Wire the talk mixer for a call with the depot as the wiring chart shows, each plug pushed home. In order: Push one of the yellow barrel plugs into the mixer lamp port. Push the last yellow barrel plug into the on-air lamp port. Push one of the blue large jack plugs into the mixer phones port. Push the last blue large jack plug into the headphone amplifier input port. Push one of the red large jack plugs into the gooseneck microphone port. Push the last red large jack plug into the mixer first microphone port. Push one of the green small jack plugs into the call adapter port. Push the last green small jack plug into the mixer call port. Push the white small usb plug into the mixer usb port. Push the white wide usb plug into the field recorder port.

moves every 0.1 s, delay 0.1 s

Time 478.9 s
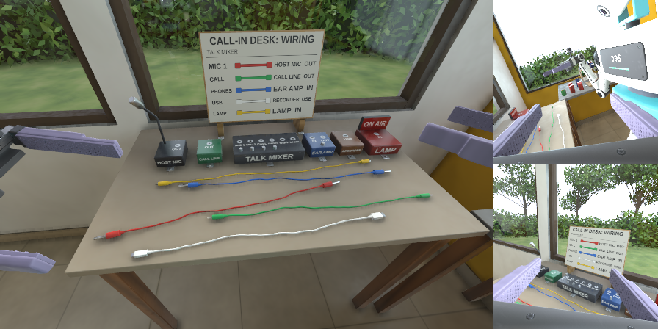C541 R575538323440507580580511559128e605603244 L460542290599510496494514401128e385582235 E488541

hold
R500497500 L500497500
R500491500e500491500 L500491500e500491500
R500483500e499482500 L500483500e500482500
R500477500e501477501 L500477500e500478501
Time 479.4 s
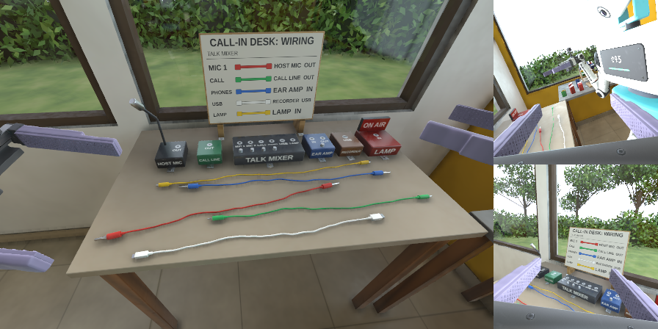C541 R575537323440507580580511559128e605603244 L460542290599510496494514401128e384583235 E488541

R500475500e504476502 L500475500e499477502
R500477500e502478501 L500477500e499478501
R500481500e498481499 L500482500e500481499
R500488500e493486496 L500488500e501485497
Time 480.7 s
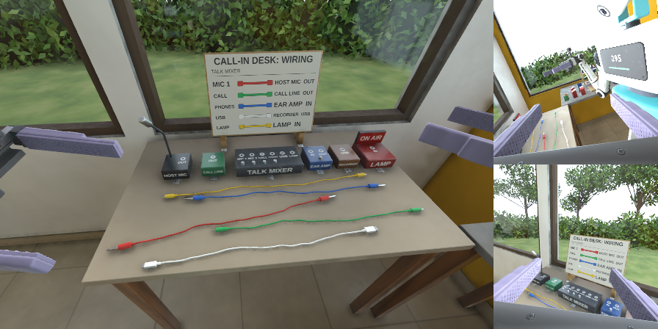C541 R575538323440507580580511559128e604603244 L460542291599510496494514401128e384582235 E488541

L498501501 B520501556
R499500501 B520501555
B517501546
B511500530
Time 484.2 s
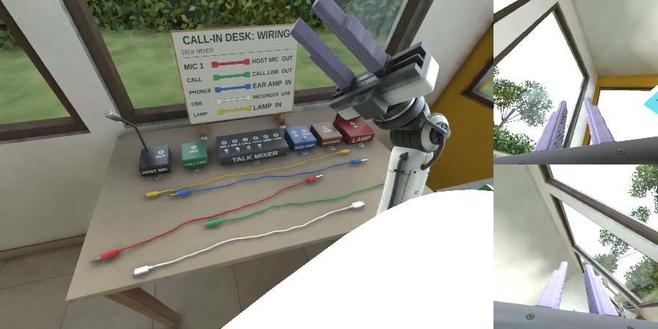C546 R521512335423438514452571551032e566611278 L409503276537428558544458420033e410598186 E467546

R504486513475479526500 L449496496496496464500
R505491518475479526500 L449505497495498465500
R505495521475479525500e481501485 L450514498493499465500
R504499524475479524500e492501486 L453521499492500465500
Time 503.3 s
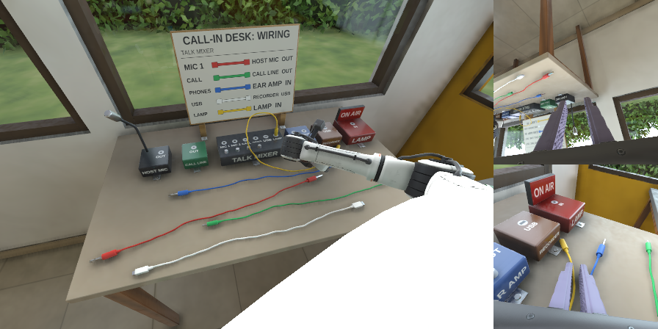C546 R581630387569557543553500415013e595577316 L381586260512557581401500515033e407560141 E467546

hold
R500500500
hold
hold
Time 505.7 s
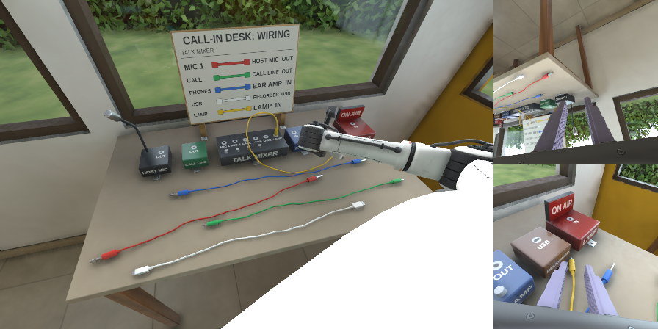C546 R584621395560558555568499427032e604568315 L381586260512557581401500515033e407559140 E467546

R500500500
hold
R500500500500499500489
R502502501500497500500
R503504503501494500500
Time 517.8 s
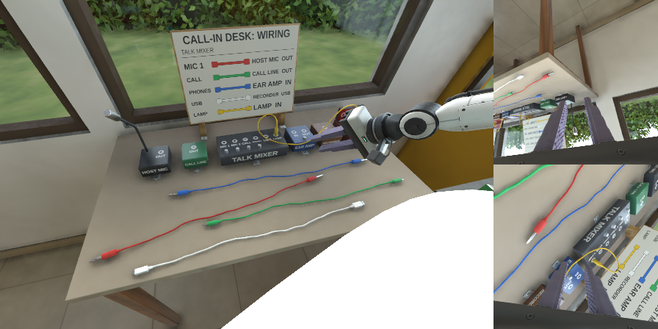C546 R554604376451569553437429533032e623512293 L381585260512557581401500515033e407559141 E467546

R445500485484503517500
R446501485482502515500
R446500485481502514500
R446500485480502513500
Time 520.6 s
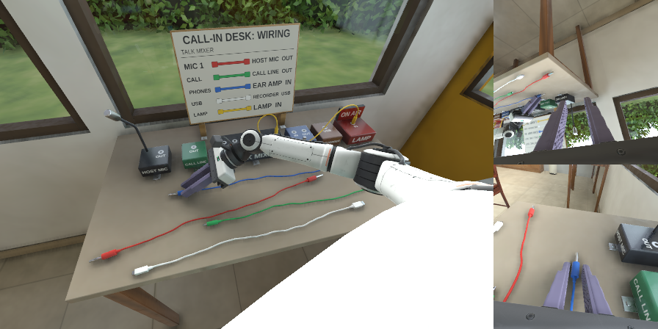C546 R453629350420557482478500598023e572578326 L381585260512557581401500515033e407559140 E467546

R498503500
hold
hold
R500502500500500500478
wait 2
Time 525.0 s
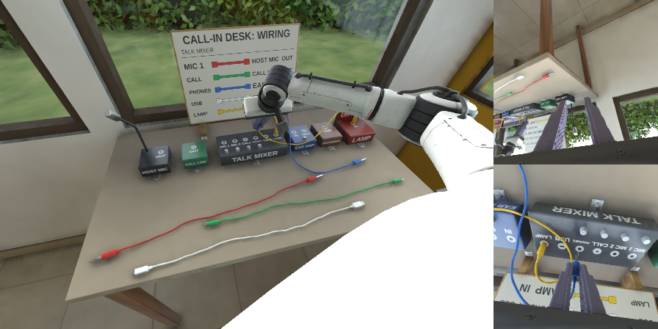C546 R511606405487582556403500477013e587552332 L381585260512557581401500515033e407559140 E467546

R498506500
R496511499
R497511499500500501500
R499509500
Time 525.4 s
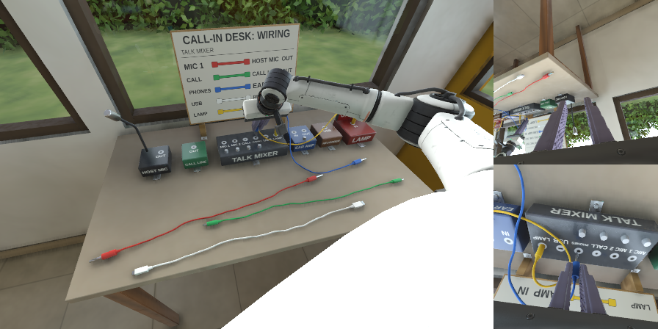C546 R511609405487582556403500478013e586553332 L381585260512557581401500515033e407559140 E467546

R500508500
R500508500
R500509500
R500511500
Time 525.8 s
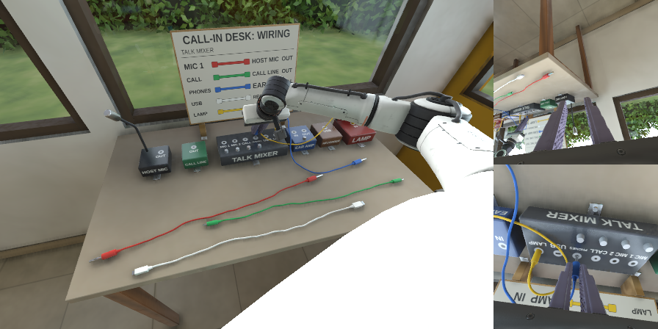C546 R510612405486582556403499477013e586554332 L381585261512557581401500515033e407559141 E467546

R500513499
R500511499
R500512499
R500513499
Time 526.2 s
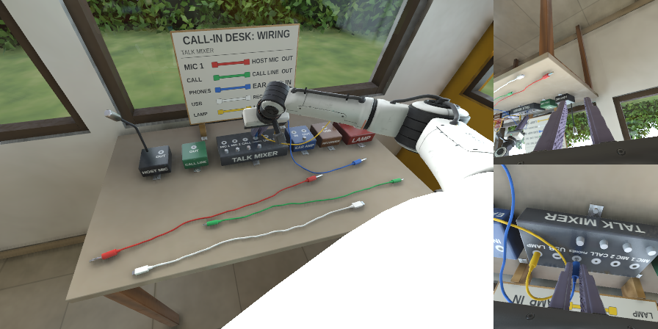C546 R510614406486581557403499478013e586555332 L381585261512557581401500515033e407560141 E467546

R500514499
R501515499497500499500
R501515498
R500514498
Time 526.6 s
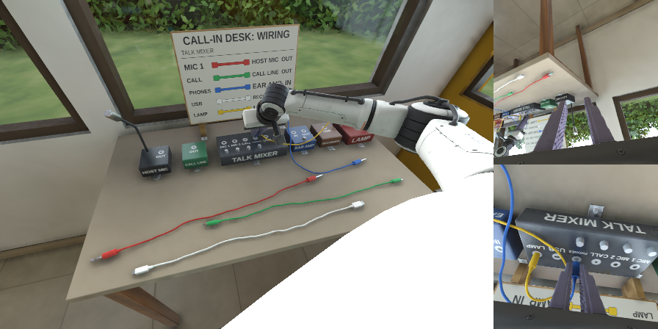C546 R510615406486581557403499478013e586556332 L381586261512557581401500515033e407560141 E467546

R500511498497500499500
R500511498
R501511498
R501513498
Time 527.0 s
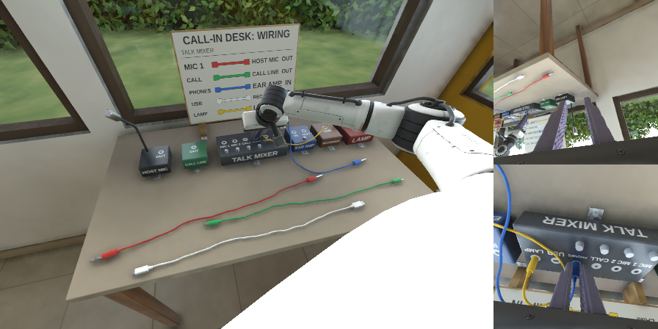C546 R510617406487581557402500478013e585556332 L381585261512557581401500515033e407560141 E467546

R501515498
R501516498
R501517498
hold
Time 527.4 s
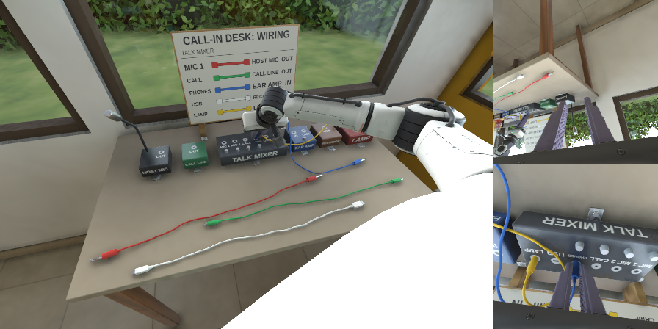C546 R510617406487581557402499478013e585557332 L381585261512557581401500515033e407560141 E467546

hold
R501510499
R500505499
R500503499
hold
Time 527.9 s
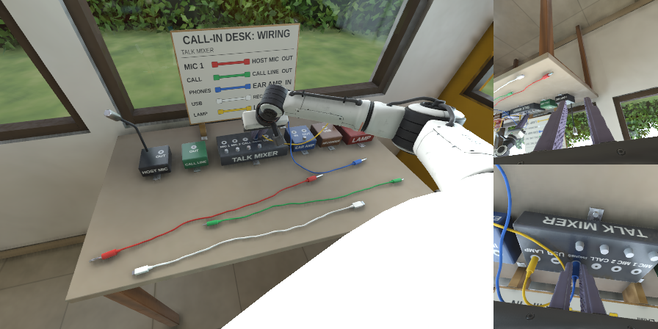C546 R510617406487582556402500478013e585556332 L381585260512557581401500515033e407559141 E467546

hold
R500500500500500500500
hold
hold
hold
R500500500500500500519
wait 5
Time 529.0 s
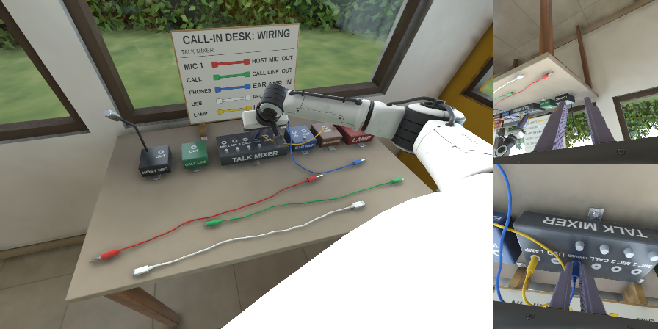C546 R510617406487582556402500478013e585556332 L381585260512557581401500515033e407559141 E467546

hold
hold
R500499499
R501497497499500500500
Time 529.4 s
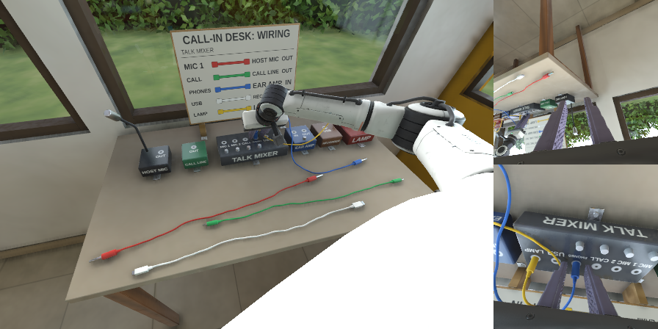C546 R510617405487582556402500478032e585556332 L381585260512557581401500515033e407559141 E467546

R502492492
R504484485
R506479477500499499500
R508479466501498497500
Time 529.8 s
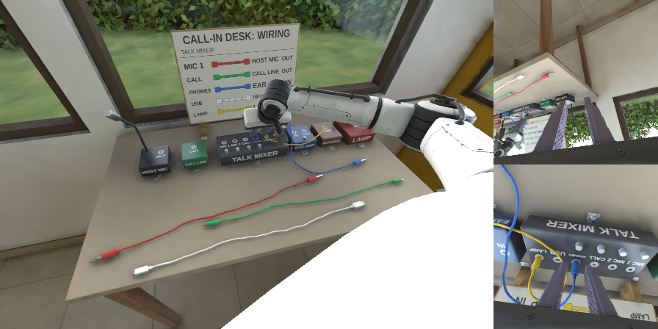C546 R512612400487582555403500478032e588555331 L381585260512557581401500515033e407559140 E467546

R510482459502495492500
R513488459504491485500
R518492463505488480500
R525496469505486477500
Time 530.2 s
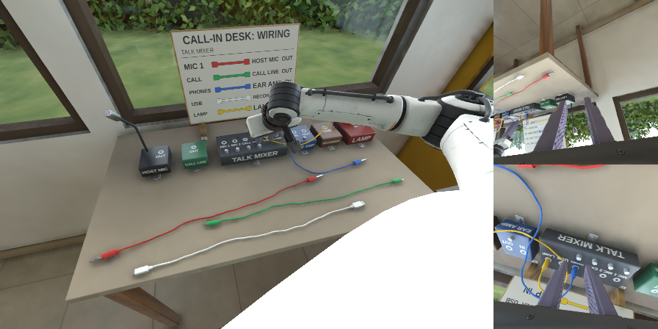C546 R517605383494581559407516468032e594551329 L381585260512557581401500515033e407559141 E467546

R531498477504486475500
R537500485502487474500
R540501492499488474500
R541501497498488474500
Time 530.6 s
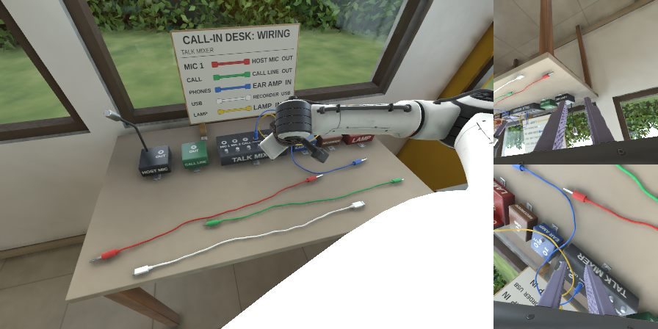C546 R531604374511577563428550452032e598549326 L381585260512557581401500515033e407559141 E467546

R540502500496488473500
R539502502495489473500
R539501503493490474500
R539501502491490474500
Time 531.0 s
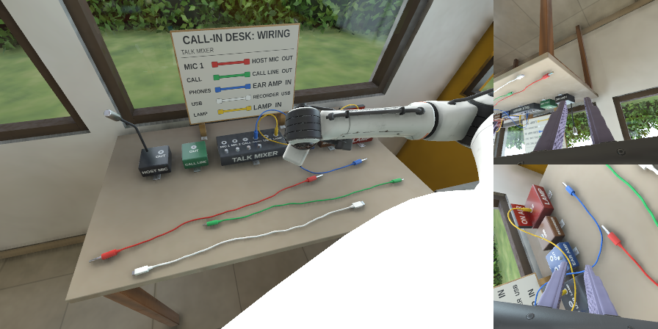C546 R549605375529572563462569438032e603547324 L381585260512557581401500515033e407559140 E467546

R538501502489490474500e504493498
R537501503487491475500
R537501503485492476500
R537502502484492477500
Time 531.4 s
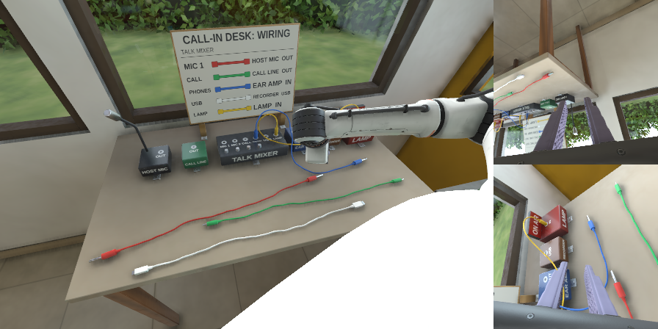C546 R566605376548568556499564423032e605544322 L381585260512557581401500515033e407559141 E467546

R536503503483492477500
R534505504481493478500
R533508505479493480500
R532513505478494482500
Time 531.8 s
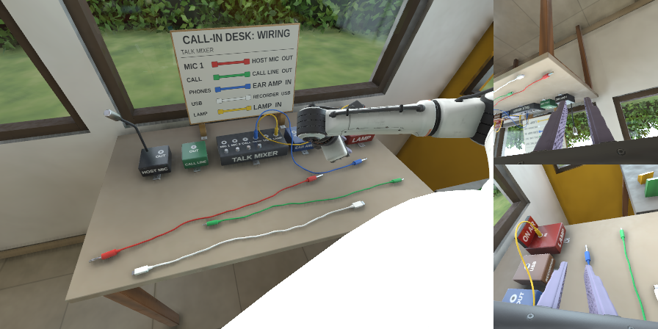C546 R582607378565562544527535410032e606544322 L381585260512557581401500515033e407559141 E467546

R530519505479495484500
R525525506483496488500
R520526506489497493500
R513521504495498497500
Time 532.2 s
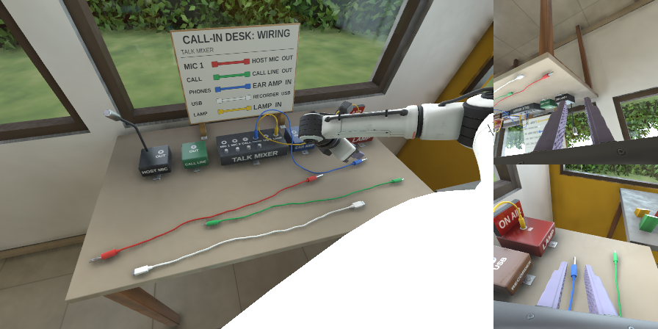C546 R594616380575558531537502407032e603546324 L381585260512557581401500515033e407559140 E467546

R507514502
R502507501
hold
hold
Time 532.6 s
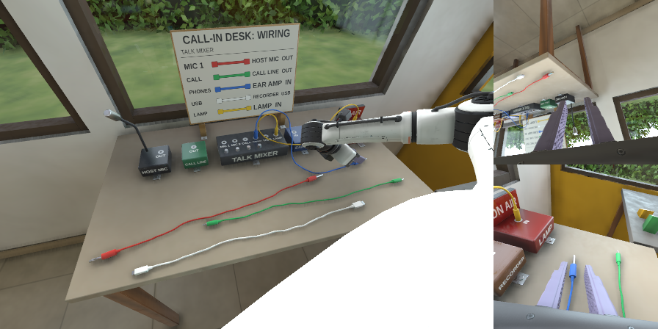C546 R597621381576558531538499408032e602548324 L381585260512557581401500515033e407559141 E467546

R503505502500499500491
R506512504501498500500
R507515504501498500500
R506514505501498500500
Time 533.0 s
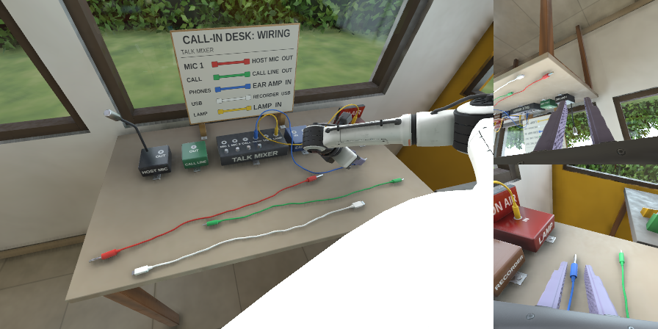C546 R599625382575557533540500408031e602549324 L381585260512557581401500515033e407559140 E467546

R505512504
R504509502500499501500
R503505501
R503503501
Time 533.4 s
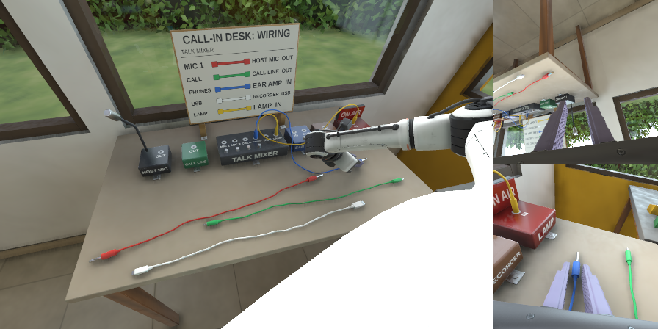C546 R601629383574558534541500409023e602550324 L381585260512557581401500515033e407559140 E467546

hold
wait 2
R500500500500500500477
hold
hold
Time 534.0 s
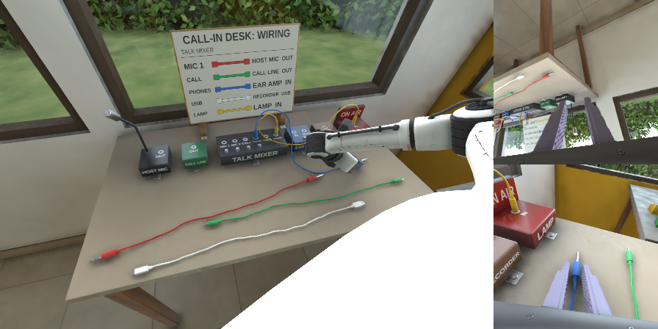C546 R601630384574558534541500409023e602550324 L381585260512557581401500515033e407559141 E467546

hold
hold
hold
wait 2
R500493500
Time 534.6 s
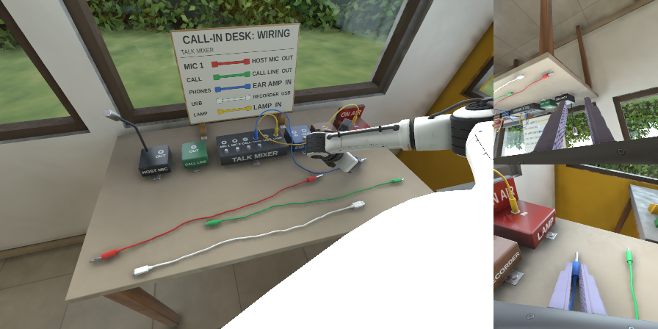C546 R601630384574558534541500409014e602550323 L381585260512557581401500515033e407559141 E467546

R500484500
R499472500504501503500
R497463500509502506500
R494461499515504511500
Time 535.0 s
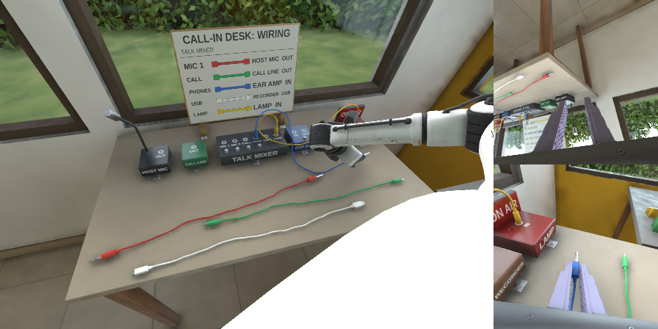C546 R601621384573559536541506409014e605547322 L381585260512557581401500515033e407559140 E467546

R490463500519506515500
R485468502521507518500
R481473503521507520500
R476478504520508522500
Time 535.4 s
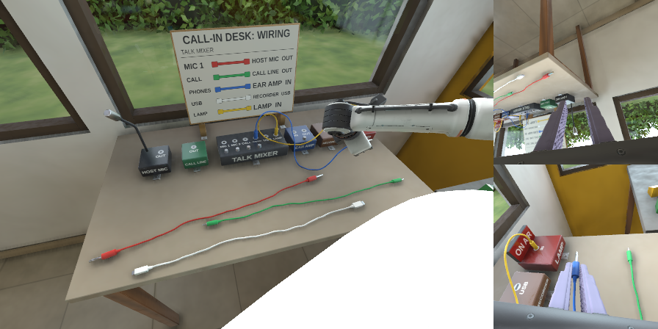C546 R595605384561563548527541413014e614540314 L381585260512557581401500515033e407559141 E467546

R473481505518508523500
R469485506516508524500
R467488506515509525500
R466489506513510526500
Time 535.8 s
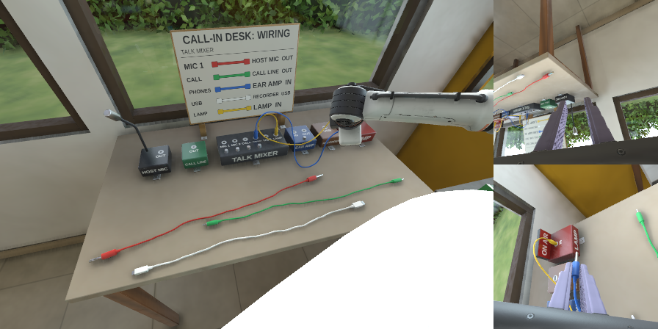C546 R582597386544568559496567426014e617538311 L381585260512557581401500515033e407559141 E467546

R466489507511510527500
R465489509509510527500
R465489512507511527500
R467490516505512527500
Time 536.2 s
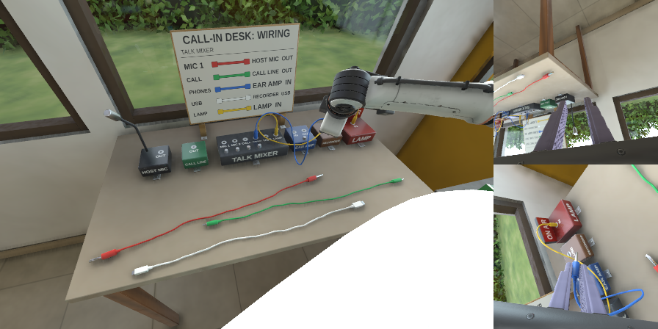C546 R567592389525572564457568441014e617537311 L381585260512557581401500515033e407559141 E467546

R470491520503512527500
R474493525501512527500
R478495530500512526500e492498509 Le500500500
R483497534498513525500
